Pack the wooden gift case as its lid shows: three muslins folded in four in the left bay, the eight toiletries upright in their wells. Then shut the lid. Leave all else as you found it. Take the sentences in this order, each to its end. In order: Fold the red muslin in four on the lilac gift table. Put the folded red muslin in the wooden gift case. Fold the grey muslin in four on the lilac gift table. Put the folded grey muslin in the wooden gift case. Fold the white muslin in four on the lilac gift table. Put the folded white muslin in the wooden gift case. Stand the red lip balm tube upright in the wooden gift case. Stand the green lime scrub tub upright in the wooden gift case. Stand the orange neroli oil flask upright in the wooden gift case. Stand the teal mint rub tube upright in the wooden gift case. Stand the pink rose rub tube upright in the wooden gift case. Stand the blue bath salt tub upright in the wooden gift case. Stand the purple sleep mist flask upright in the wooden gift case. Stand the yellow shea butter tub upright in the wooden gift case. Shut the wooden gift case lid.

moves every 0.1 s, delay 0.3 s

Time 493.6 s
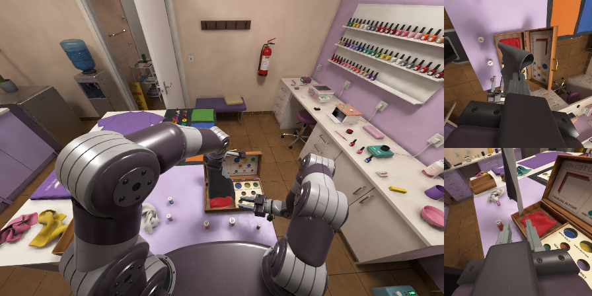C545 R521690338409530530531501595032e578604325 L494627349498595531525470592002e463539279

R497507503504496512500 L499499498
R497505503504497512500
R498503504504497512500
R498501503503497512500
R498500503503497510500
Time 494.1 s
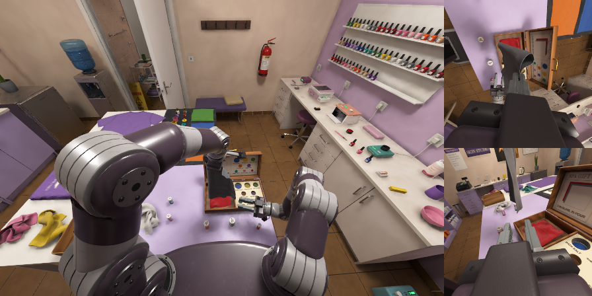C545 R521694340403507524524501597029e578624327 L494627349498595531525470592002e463539279

R495499504502498506500
R490499504
R484498504
R480498503
R476498503
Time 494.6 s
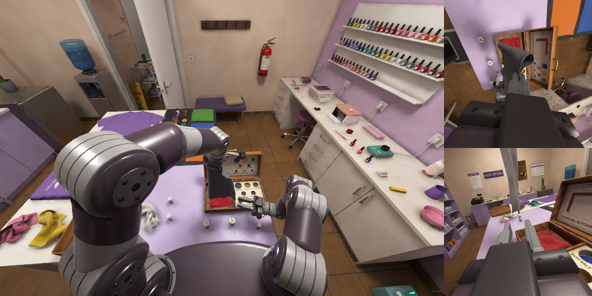C545 R519695343402489519519500598029e574634328 L494627349498595531525470592002e463539279

R473497503
R472495503
R472495503
R478496501
R486496500
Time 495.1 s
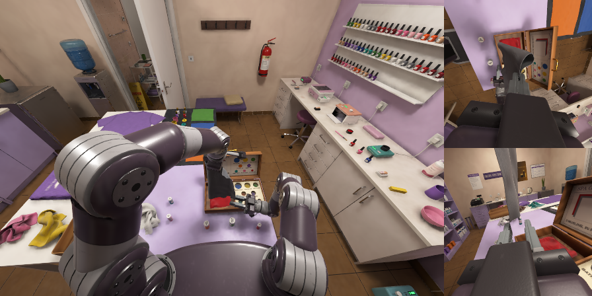C545 R507694345402489519519500598029e562632332 L494627349498595531525470592002e463539279

R494497500
hold
hold
R499499499500500500471
hold
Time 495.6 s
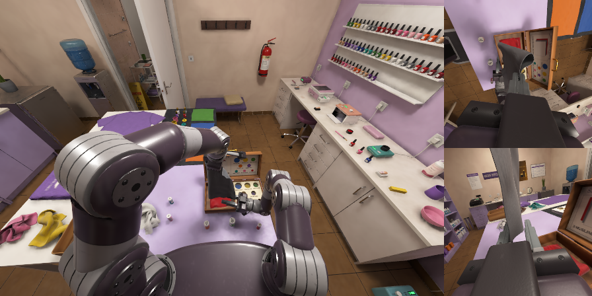C545 R499693346402490519519500598029e556631333 L494627349498595531525470592002e464539279

hold
hold
hold
hold
hold
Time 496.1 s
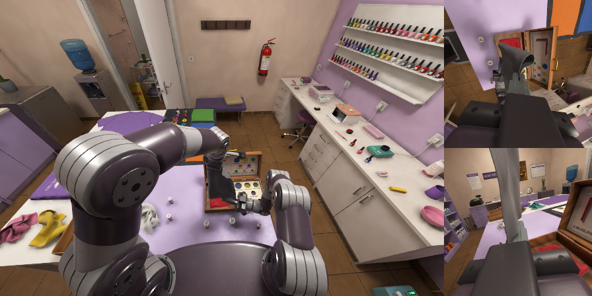C545 R498692346402490519519500598002e556631333 L494627349498595531525470592002e464539279

hold
hold
hold
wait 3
R500500498498501499500 L499500498
R500500496496501498500 L500501497500499500500
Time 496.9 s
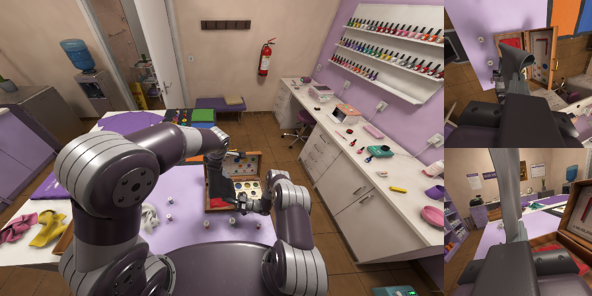C545 R498692346402490519519500598002e556631333 L494627349498595531525470592002e464539279

R500501495493501497500 L500503495499498499500
R500502494490502496500 L500505494499498499500
R500502493488502495500 L500505494499498499500
R501503492487502495500 L500505493499498499500
R501503492487502494500 L499506493500497499500
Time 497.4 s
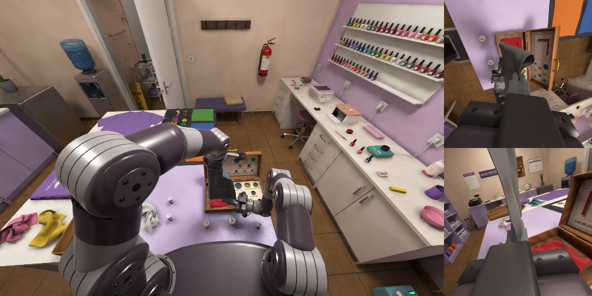C545 R499694344403497523523512597002e557628333 L494629347498595530522471593002e464539279

R500502492487502494500 L499506493500497500500
R500502491487502495500 L500505493499497499500
R501503492487502495500 L500506494499497499500
R501503492487502495500 L500506494499498499500
R500503491487502495500 L500506493499498499500
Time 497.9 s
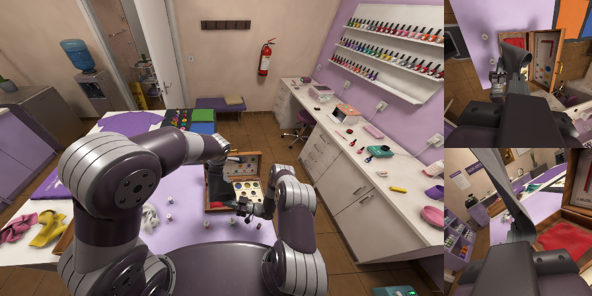C545 R499695341404512526528531591002e558621334 L494632345498596529517472595002e464539279

R500503491488502494500 L500506493499497499500
R501502491488502494500 L500506493499497499500
R501502491487502495500 L500505493499497499500
R501502491487502495500 L500505493
R501503492487502495500 L500506494499498499500
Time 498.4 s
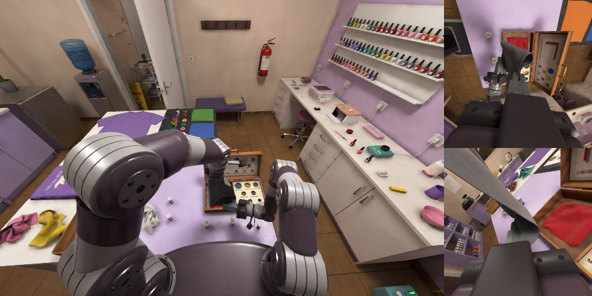C545 R500697336407528525536548580002e557614334 L495636342498596527512474596002e465540279

R501503491487502495500 L499506494499497499500
R501502491487502495500 L499506493500497499500
R501502491487502494500 L500505493500497499500
R500502490488502494500 L500505494499497499500
R500502491489502495500 L500505494
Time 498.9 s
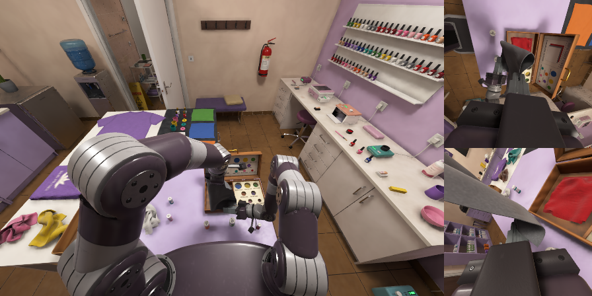C545 R502699331412544519546564562002e556608334 L495640338499597525506475597002e466540279

R501501494491501497500 L500504495499499500500
R501500496494500498500 L500502496
R500500498 L500501498500499500500
hold
hold
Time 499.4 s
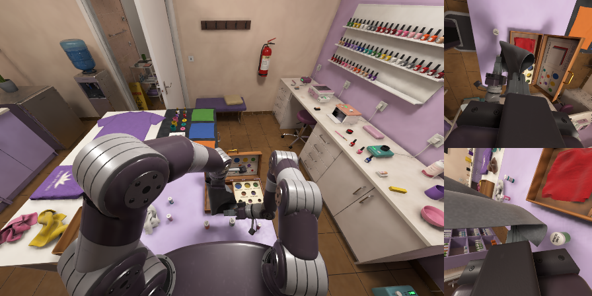C545 R502700328416553514552569550002e554603335 L495642337498597524503476597002e466541280

hold
R499502501499501499500 L499501500
R498505503498501499500 L499504503
R497509507497502498500 L499509506501499499500
R497513510496503497500 L499512509
R497514512495503497500 L498513511501498499500
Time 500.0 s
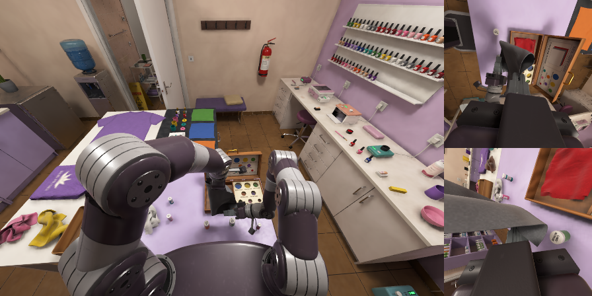C545 R502701329417554513553570549002e552603335 L495643337498597524503476597002e467541281

R497514512494503496500 L499514512
R496513513495503496500 L499513512501499500500
R496512513495503496500 L499511514501498500500
R496511513494503496500 L499511514501498499500
R496510513494503496500 L499511514
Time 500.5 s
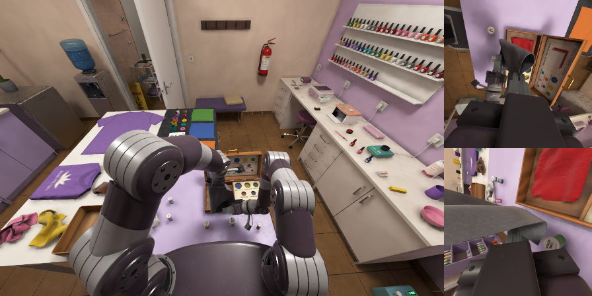C545 R500710337421560512560571538002e547607337 L495652345498597525499475597002e470546288

R496509515494503496500 L499509515502499499500
R495507516494503496500 L499508516503498500500
R495506516494504495500 L499507517503498500500
R495506516494504494500 L500507517503498499500
R496506513493504495500 L499507517503499499500
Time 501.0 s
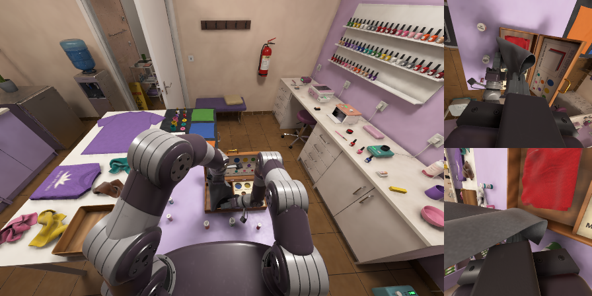C545 R498715344426566509566570527002e542608338 L495657353498596527496473596002e473551296

R497507509493503495500 L499508516503499500500
R498508506495502496500 L500510513503499500500
R498510503497502497500 L500512511503500500500
R499511501497502498500 L499514510
R499512500497502498500 L499515510502500500500
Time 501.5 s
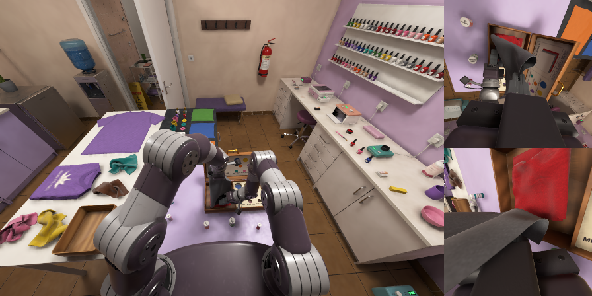C545 R496719351433574504574566514002e537609339 L495662362498595531494469595002e474557302

R499511500497502498500 L499516509503500500500
R499509500497501498500 L499517509503500500500
R500506499498501499500 L499515510503500500500
R500503499499501499500 L499515509503500500500
R499502498 L499514510
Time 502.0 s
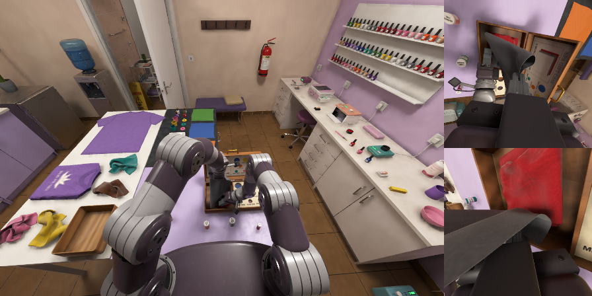C545 R495726352436576502576564508002e535614339 L494673369498594535494465593002e476564308

R499501498 L499515510502500500500
R499501499 L499515511503500500500
L499514511503500500500
L499514510503500500500
L499515510503500500500
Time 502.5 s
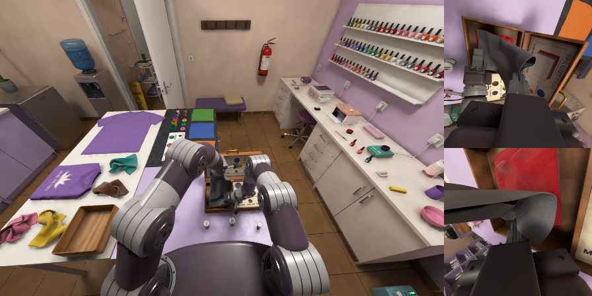C545 R495727352436577502577564507002e535615339 L494681375498592539494461592002e477573313

L499515510503500500500
L499514510503500500500
L499514510503500500500
L499513509
L499509507502500500500
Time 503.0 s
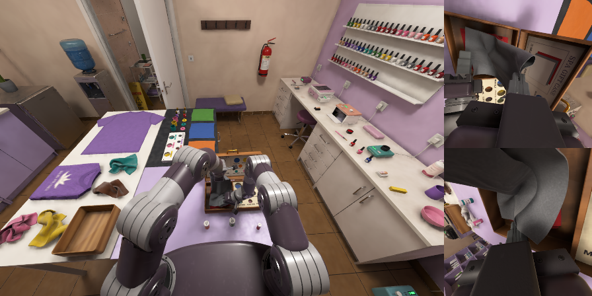C545 R495727352436577502577564507002e534615339 L494689381497590543494457590002e478583316

L499505504
L499502501
hold
hold
R500500499
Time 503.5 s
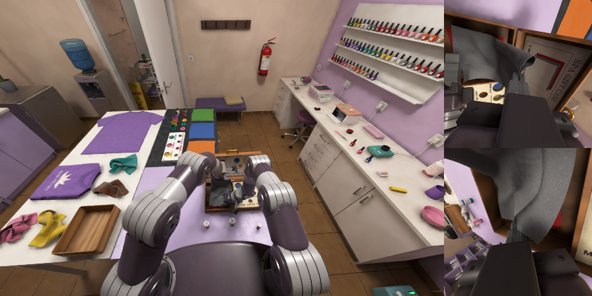C545 R495727352436577502577564507002e534615339 L493694385497589545494455589002e478589318

hold
hold
R499499499500500500510
R499499499500500500508
hold
R500499499
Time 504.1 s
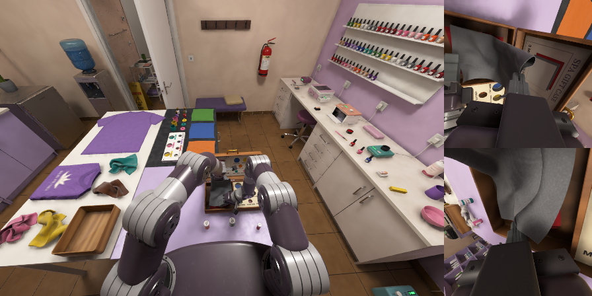C545 R495728352436577502577564507012e535615339 L493694385497589545494455589002e477589318

hold
hold
R500499499500500500490
hold
hold
hold
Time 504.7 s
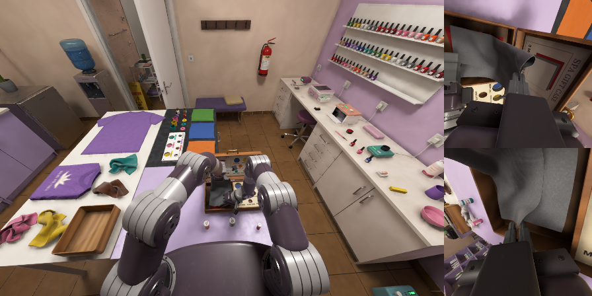C545 R495727352436577502577564507002e535615339 L493694385497589545494455589002e477589318

R501499499
R502499499
R505499499500500501500
R507499500
R508499501
R509499500499499501500
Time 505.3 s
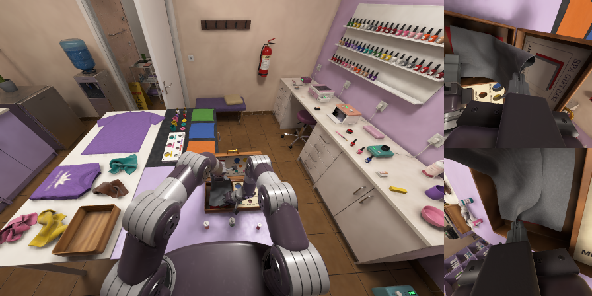C545 R496727352436577501577564507002e536616340 L493694385497589545494455589002e478589318

R509499500
R509499500
R508499500500500501500
R508499500
R508500500
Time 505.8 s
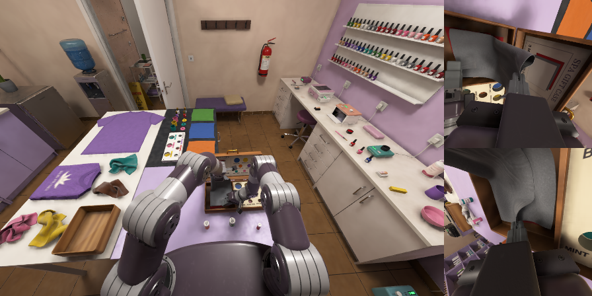C545 R501727352435576500575565507002e541616340 L493694385497589545494455589002e477589318

R508500500499500501500
R506499500
R503499500
R501499499
hold
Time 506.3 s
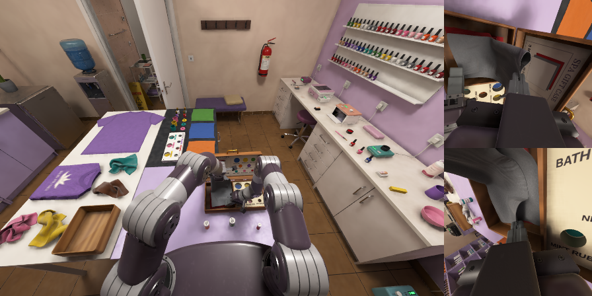C545 R506727353433574499574567506002e545617340 L493694385497589545494455589002e477589318

hold
R499495499
R499491498
R499487497
R498485497 L499499498
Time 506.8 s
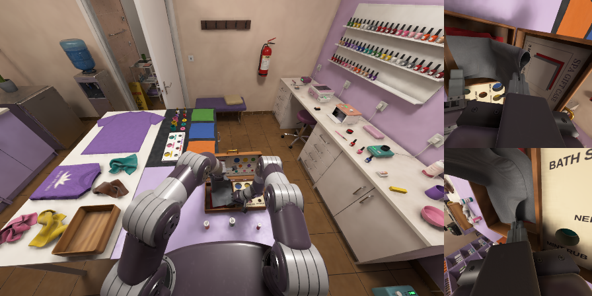C545 R506726353433574499574567506002e546616340 L493694385497589545494455589002e477589318

R498485496
R499487496
R499490497
R499492497
R500495497
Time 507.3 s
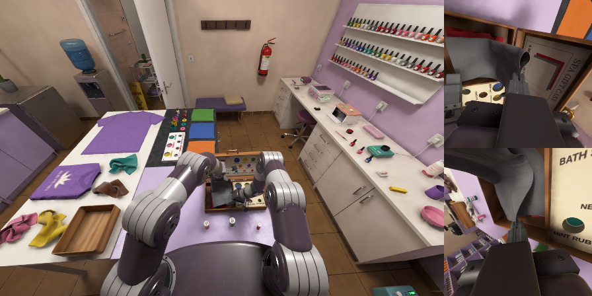C545 R506719352433574500574567506002e545609340 L493694385497589545494455589002e477589318

R502498497500499498500
R505503498499499496500
R509506498499500495500
R508508499500500495500
R506510499500500494500
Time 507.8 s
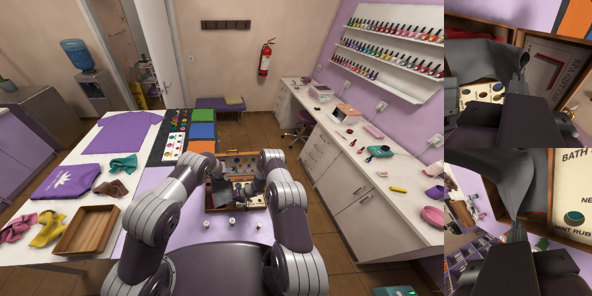C545 R507718351435576498576565506002e545607340 L493694385497589545494455589002e477589318

R503510500500500494500
R501510501500500494500
R500508501500500495500
R500505500
hold
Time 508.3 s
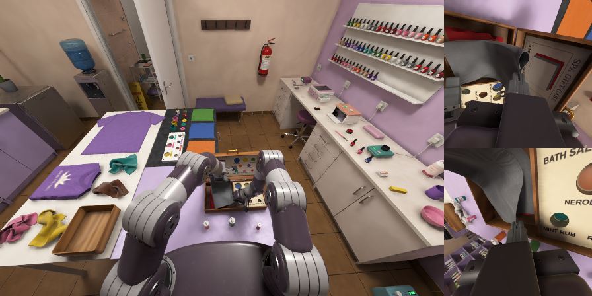C545 R510724351443582498582557506002e544609340 L493694385497589545494455589002e477589318

R500499499500500499500
hold
hold
hold
L500501500
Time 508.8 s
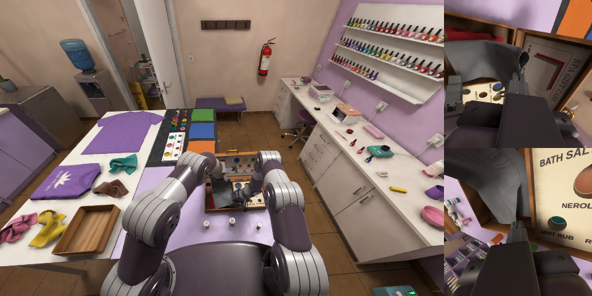C545 R510726352446584498584554506002e543609340 L493694385497589545494455589002e477589318

R500500499 L500502501501500500500
R500500500 L501504502
R500500500 L502506503502500500500
R500500500501500500500 L502508503
R500500500 L502508504502500500500
R500500501 L502508504
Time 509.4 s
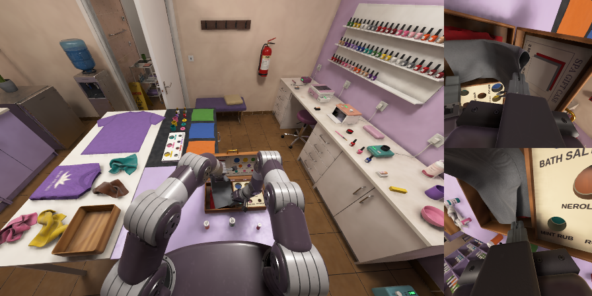C545 R511726352446584498584554506002e543610340 L494697386497588547494453588002e478592318

L502507504502500499500
R500500500 L502507504
R500500500 L501507504502501500500
L501505502
R499500500 L501502501501500500500
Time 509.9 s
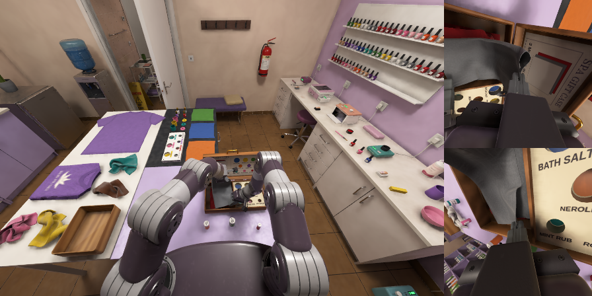C545 R511726353445584498584555507002e543610340 L495702389497587549494451587002e478599318

hold
L499500499
hold
R500499499500501500500
hold
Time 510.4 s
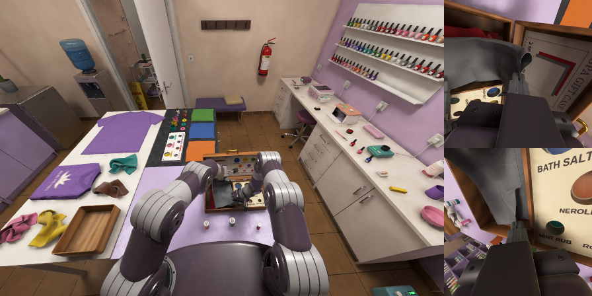C545 R511727353445584498584555507002e543611340 L496703390497587550494450586002e478602318

hold
R499499499500500500510
R499499499500500500507
hold
R499498498500499499504
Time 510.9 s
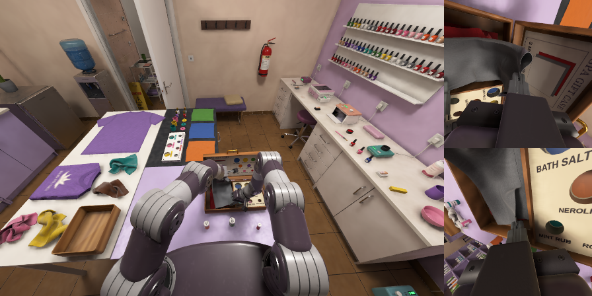C545 R511727353445584499583555506012e544611340 L496703390497587550494450586002e478602318

R500497498
R501495499500500501500
R506489500500500502500
R511483500500500502500
R513480499500500502500
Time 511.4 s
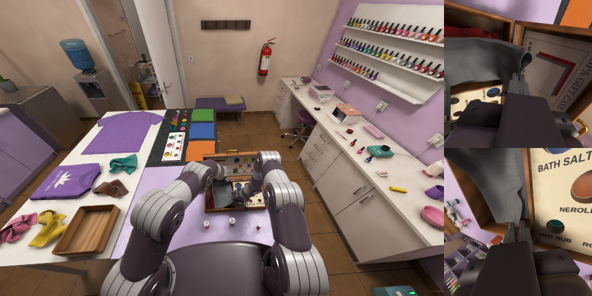C545 R511726353445584498583555506011e544610340 L496703390497587550494450586002e478602318

R513480499500500502500
R513480498500500502500e508492500 Le498506496
R513480497500500502500
R514480496500500502500
R514480496
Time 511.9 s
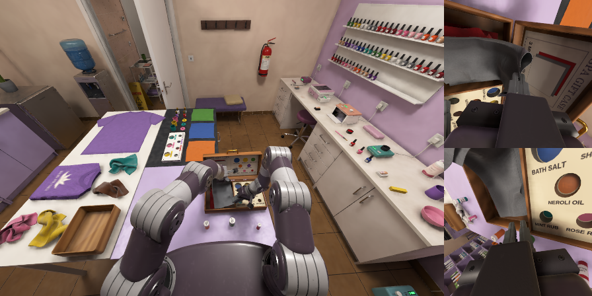C545 R519714353442581498581558506011e551601339 L496703390497587550494450586002e478602317

R514481495499500502500
R514482495
R511486495500499501500
R506491497
R502495497
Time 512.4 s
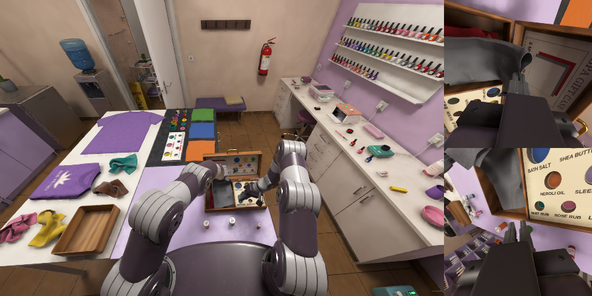C545 R527704351439579498579561506011e559592336 L495703390497587550494450586002e478602317

hold
hold
hold
R502498499 L500501499
R504496498 L500504498
R508494497500501501500 L500508498499500499500
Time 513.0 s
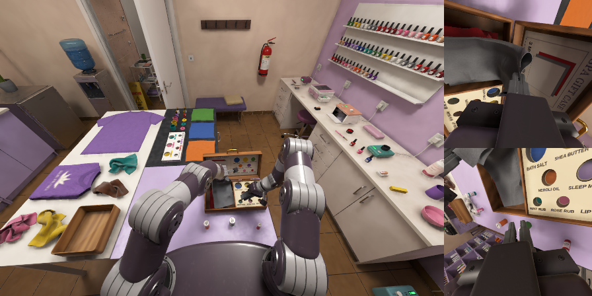C545 R528702351439579498579561507011e561590336 L496703390497587550494450586002e478602317

R511492497e506499499 L500511497498500499500e499510504
R513491496 L500513497497501499500e499510505
R514490494 L500512496497501498500e499509504
R513490494 L500509495498500498500e499508502
R513491494 L500507493498499498500e499506500
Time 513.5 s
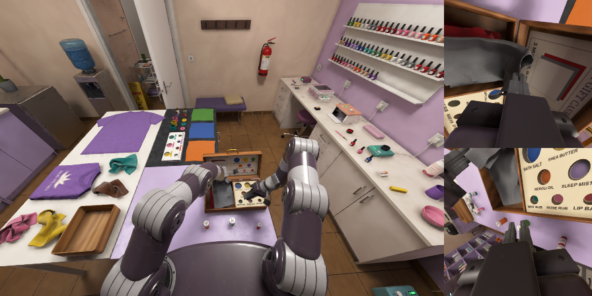C545 R534699349438579499578562506011e565588334 L496709389499589547494453588002e478607318

R513491493 L501506490498499498500
R513491493 L501506487498500498500
R513491493 L501506486498500498500
R513490493 L501505485498499499500e500503493
R512490492 L501505484498499499500e499504491
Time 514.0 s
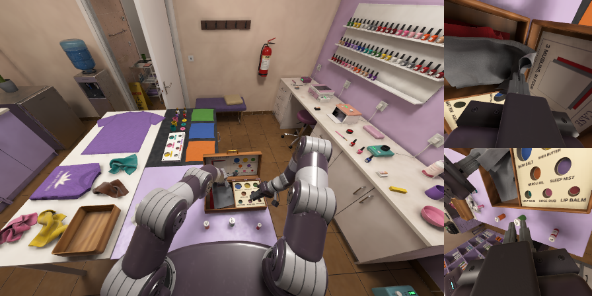C545 R542695347438579499578562506011e572584330 L497714386501590543492457590002e477610318

R512490492 L501505484498499498500e499504492
R512490492 L502505484498499498500
R511490492 L501505482498499498500
R510490492 L501504482498499498500
R510490492 L501504483497499498500
